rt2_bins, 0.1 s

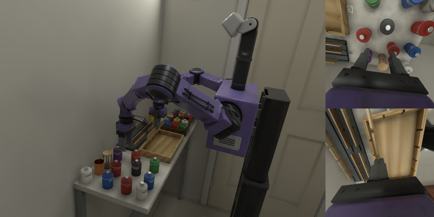R 453 -86 104, 1 0 -100, -100 -2 -1, 3. L 488 219 123, 0 0 -100, 0 100 0, 57. Base. Camera 38 1038 677, 31 -88 -36, -93 -36 9

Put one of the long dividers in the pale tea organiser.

0 110 133 126 128 128 128 255 128 128 128 128 128 128 100 128 128 128
